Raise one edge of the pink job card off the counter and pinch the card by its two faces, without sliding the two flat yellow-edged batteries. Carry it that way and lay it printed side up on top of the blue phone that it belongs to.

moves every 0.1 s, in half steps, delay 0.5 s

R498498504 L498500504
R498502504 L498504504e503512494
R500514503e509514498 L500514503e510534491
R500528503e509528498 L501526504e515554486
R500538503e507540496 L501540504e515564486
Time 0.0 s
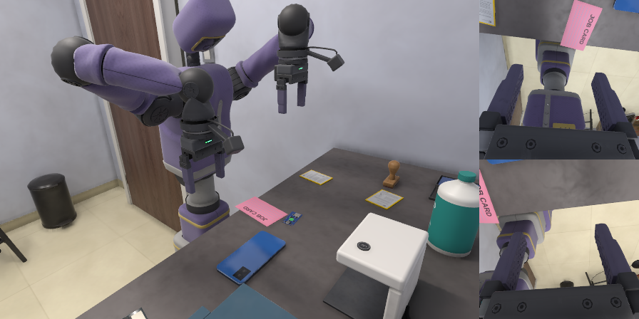C523 R476567381500600500434500424068e422507392 L523543424500600500434500425068e531505480

R500546503e507546493 L500550503e515568486
R498550504e507544493 L497550503e513566488
R498544504e509542495 L498544504e509558489
R498538504e507542496 L498538504e507554490
R500536503e507542496 L498538504e506554489
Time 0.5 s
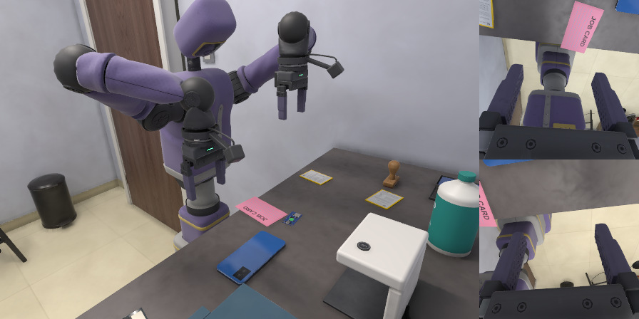C523 R476572381500600500434500424068e422510392 L524547424500600500434500425068e533512479

R500538503e507542496 L500540503e507556490
R498542504e506544495 L501542504e509558489
R498538504e506542495 L498538504e507554490
R499534501e506540495 L498536504e505550490
R497536503e506540495 L498538504e506550489
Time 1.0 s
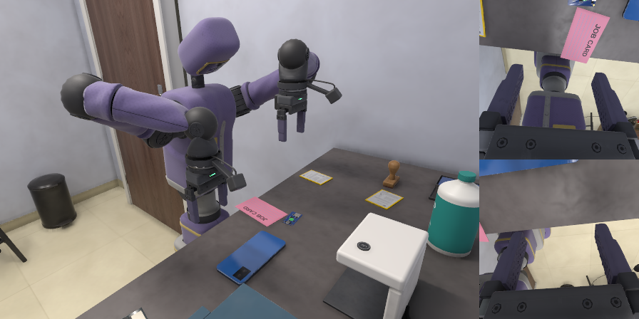C523 R476585381500600500434500425068e422523390 L524560424500600500434500425068e537529477

R498534504e506538495 L498536504e506552489
R498526504e506536497 L498526504e503546489
R498512504e504526499 L498512504e500534489
Le499518490
hold
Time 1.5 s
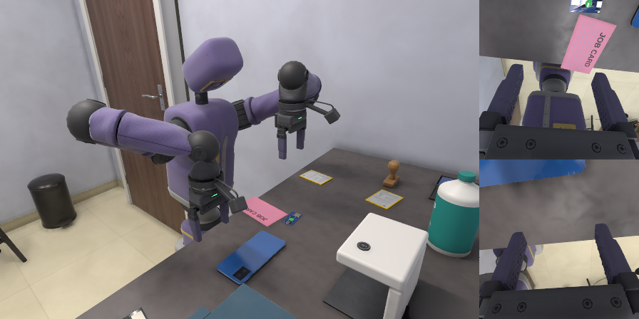C523 R476596381500600500434500424068e422534390 L524572424500600500434500425068e539543475

hold
hold
hold
R502496509503500497483 L496502504499500501460
R508492517507502493500 L493506504499500501460e501498504
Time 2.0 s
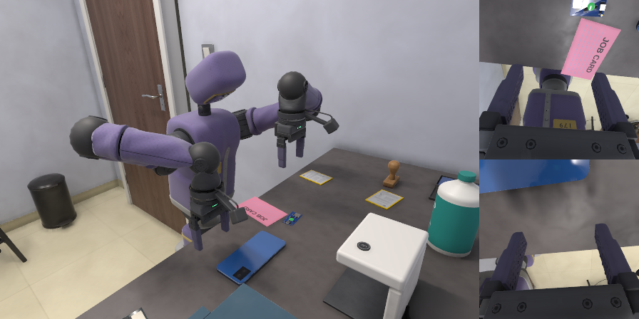C523 R476601381500600500434500425068e421542389 L523576424500600500434500425068e540553472

R512488527512502486500 L488510505497502503460e503498506
R514484533518502481500 L484514506494504505460e505502509
R517484536522504477500 L479520506493504507460e507504510
R520486539524504475500 L476526506491504508500e509508513
R520488542524504478500 L474532505491506511500e511514512
R520490542524504478500 L473536506490506512500
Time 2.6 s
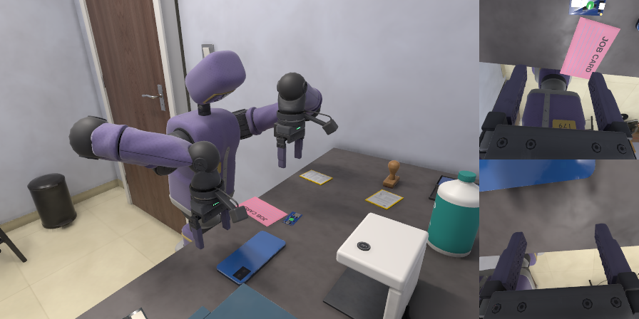C523 R477600382503600503434504425067e420543389 L523577424499600499434499425054e540553473

R520492542524504475500 L474538505488506511500
R520494542524506475500 L477538505488506511500
R518496540524504475500 L477540505490506512500
R518496540524504475500 L480540505490506512500
R520500539525504477500 L484538504488506511500e509544510
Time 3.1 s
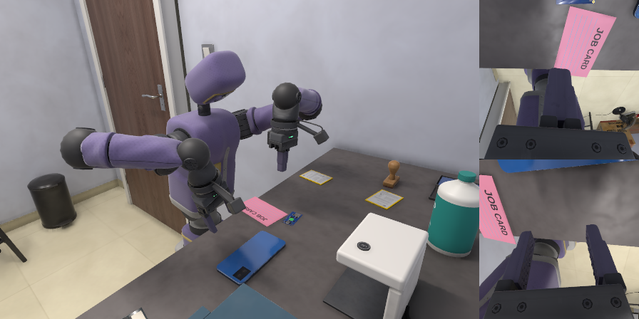C523 R482596392523595522435532431051e415548388 L517584425492599493431490428000e543554477

R520502539524504475500 L489536502490506509500
R521506538524504475500 L491532502493504507500
R520508536522504477500 L494528503494502505500
R517510530519504480500 L496522504
R515512525518504484500 L498516504499502501500
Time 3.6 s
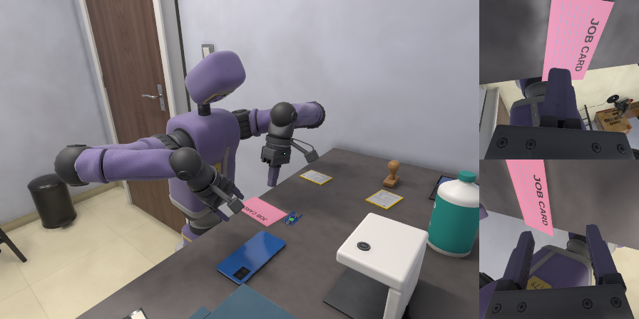C523 R488595403545579541443561444051e410557387 L510595426481597483429475434000e546563481

R512514519512502489500 L500512503
R509512513 L500506503
R504506510501500499500 L500502503
R500502506
hold
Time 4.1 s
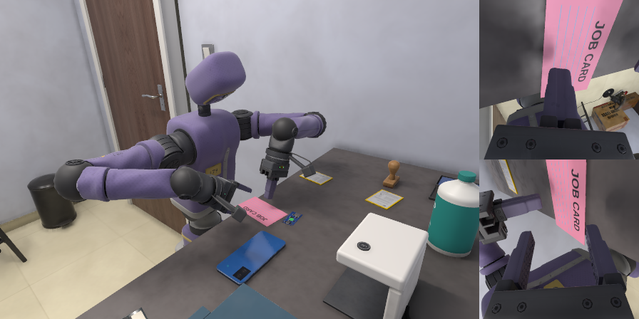C523 R494597412562557554458582462051e408565386 L508604426474594478429466438000e548571483

R497498503
hold
hold
R497498506 L498498504
R497496508 L500498506
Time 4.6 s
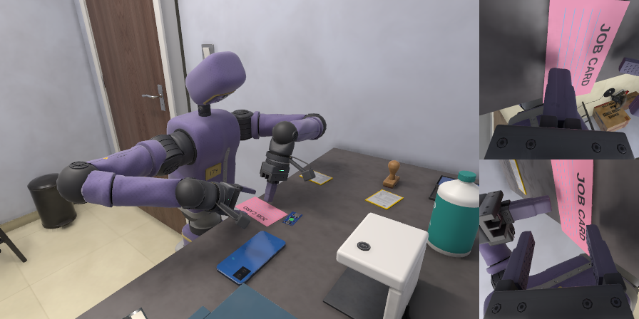C523 R496600415566550556462586468051e410565386 L508606426474594478429466439000e548572484

L500498506
hold
hold
R499498501499500499500 L499508501
R500500500500498497500 L499514499
L500514500
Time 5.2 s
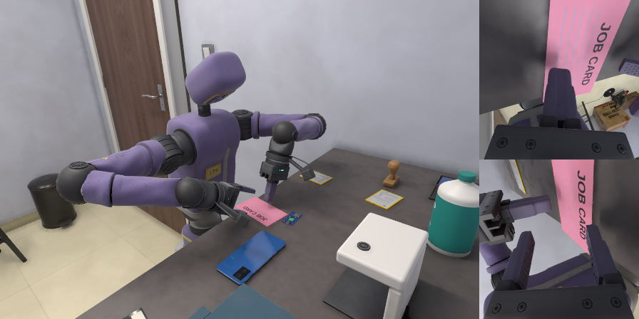C523 R496600415565550556461586468051e410565386 L508606426474594478429466439000e548572484

R500500503 L500512503
L500508503
L500506503
R498498504
hold
hold
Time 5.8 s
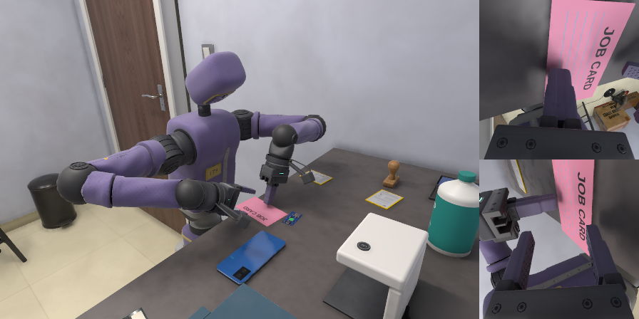C523 R496600415565550557463587467051e410565385 L508608425474594478429466439000e548574484

R505504509499500501500
R514508515499502501500
R516508518
R516506520
R515502519
R514498515500500500460 L500500503
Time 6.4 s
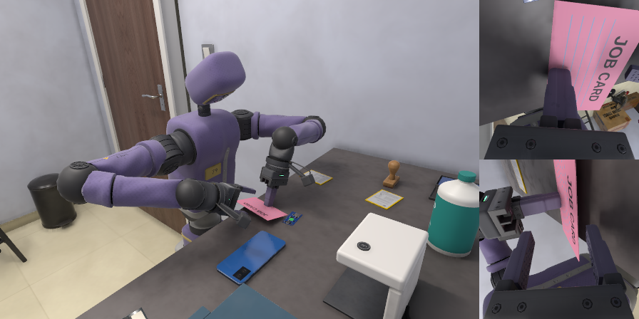C523 R496600415566550557463587467051e410565385 L508609425474594478429466439000e548574484

R508498509500500500460 L503482506
R501498504499500499460 L507460510
R497498503499500499464 L511440515
L516430518
L522432521
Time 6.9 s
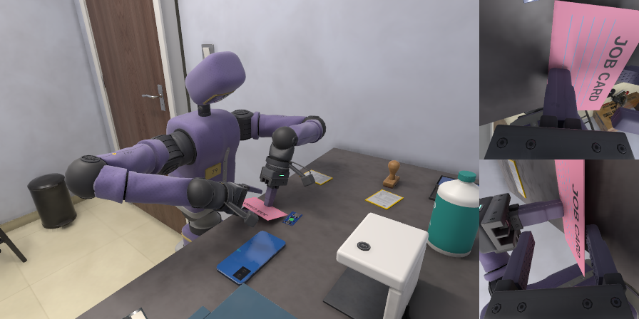C523 R501602419566550556462586467051e417561383 L508609425474594478429466439000e548574484

L525440524
L520456522
L512474516
L505488509
hold
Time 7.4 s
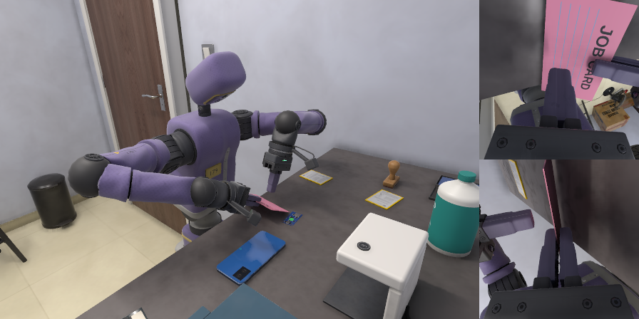C523 R502602420566550556462586467002e418560383 L511597428474594477429466439000e549569486

hold
hold
R498498504
R499490501500502500500
R497478494500506500500
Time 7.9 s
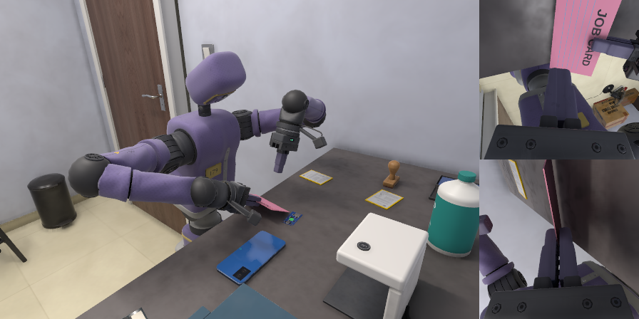C523 R502602420566550556462586467001e418560383 L516587432474594478429466439000e549564490

R494466481500516500500
R492458464500526500500
R488460446500532500500
R484470433500534500500e458508520
R483482426500536500500
R482492421500538500500
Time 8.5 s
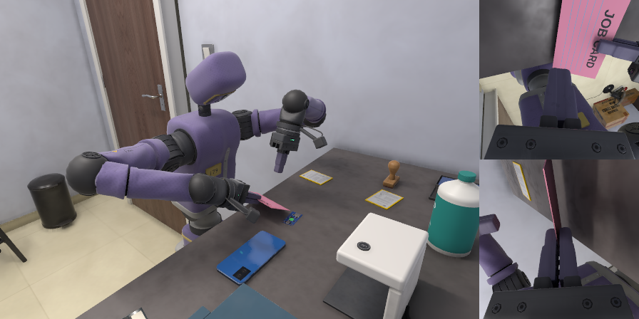C523 R502599418568550554461586468001e417559384 L516587432474594478429466439000e549564490

R481500423499538501500
R481506423500538503500
R479514427499536501500
R479522435499532501500
R484524453499524501500
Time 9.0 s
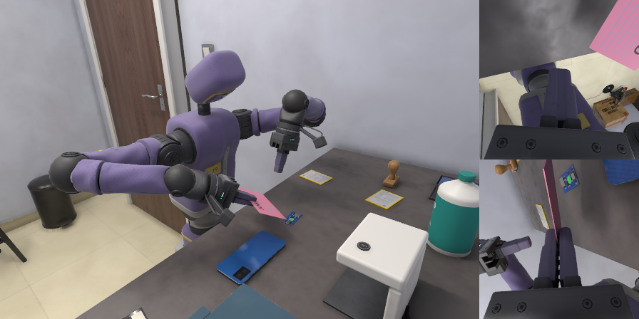C523 R499591400581550530453587483001e405561389 L516587432474594478429466439000e549564490

R489522470499516501500
R492518486500508500500
R494516497
R496514501
R497510503
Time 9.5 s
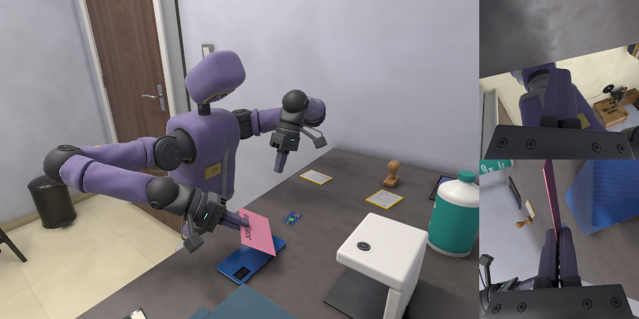C523 R494595381586550503450586498001e400559393 L516587432474594478429466439000e549564490

hold
R497500503
hold
hold
R497498503500500500538
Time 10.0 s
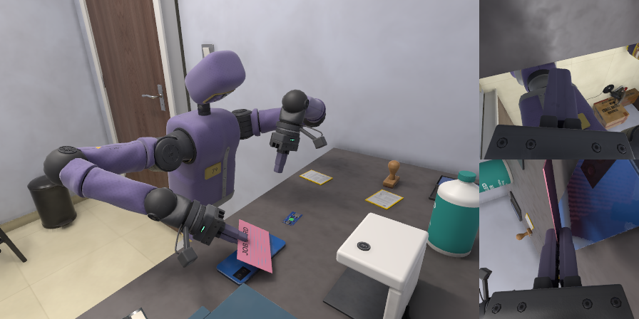C523 R494600377587550499450587501001e400559393 L516587432474594478429466439000e549564490

hold
hold
hold
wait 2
R496498504
R487500504497500500500
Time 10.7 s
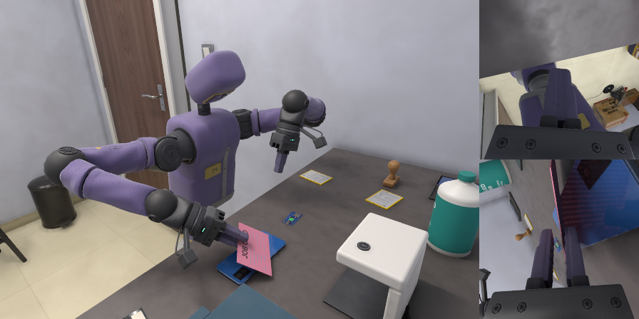C523 R494600377586550499450586501018e401559393 L516587432474594478429466439000e549564490

R480502502
R479502503
R480500505 L500500503500500500540
R479498503 L500500503500500500540
R474492502 L500498503500500500540
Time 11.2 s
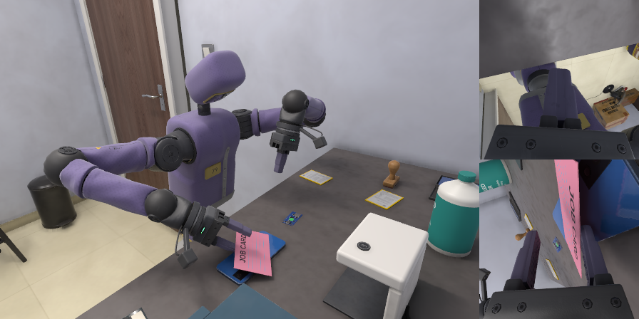C523 R493600377586550499450586501039e401559393 L516587432474594478429466439000e549564490

R473468503 L500498503500500500540
R473444503500500500529 L498500504500500500540
R481428503 L498500504500500500539
R493424504
R499442501
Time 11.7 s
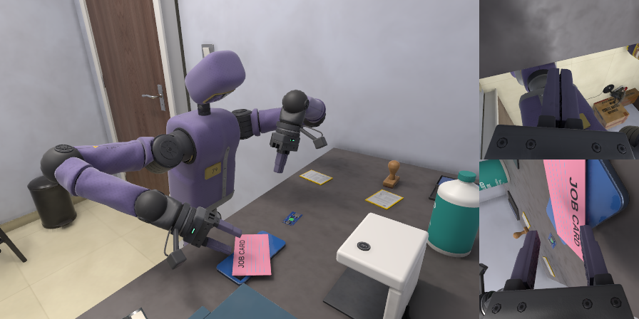C523 R488601377587550498450587500039e397559396 L516587432474594478429466439007e549564490

R500464500
R500482503
hold
hold
L500498503
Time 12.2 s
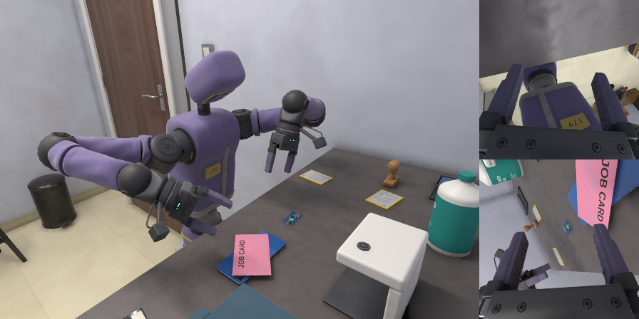C523 R483584377586550498450586500068e392555403 L516587432474594478429466439068e549564490

hold
hold
hold
R500500503
hold
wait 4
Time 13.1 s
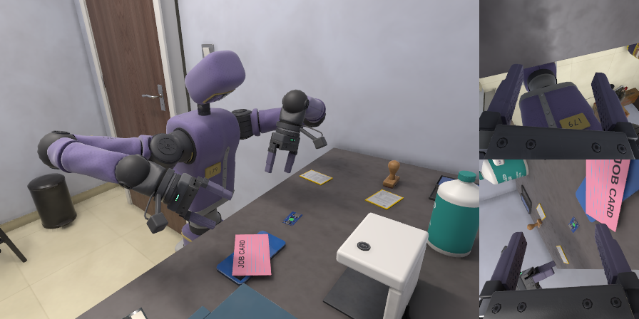C523 R483581377587550498450587500068e392554404 L516587432474594478429466439068e549564490

hold
hold
hold
hold
hold
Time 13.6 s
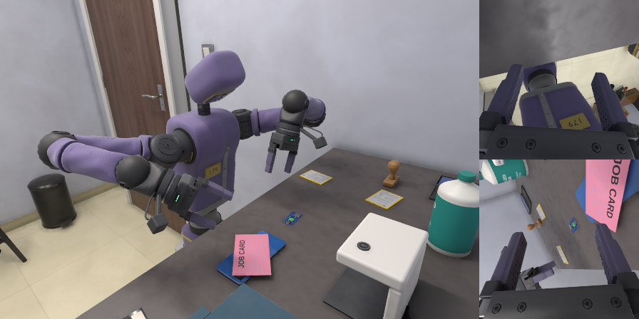C523 R483581377587550498450587500068e392554404 L516587432474594478429466439068e549564490

hold
hold
hold
hold
hold
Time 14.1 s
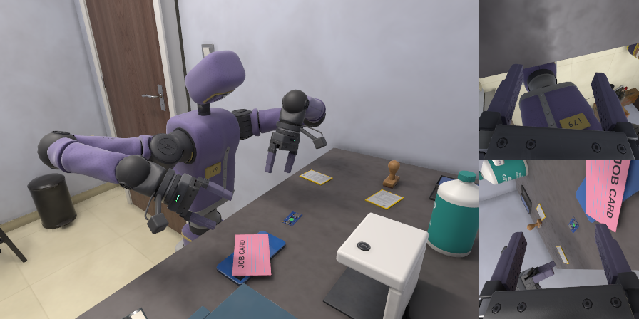C523 R483581377587550498450587500068e392554404 L516587432474594478429466439068e549564490

done
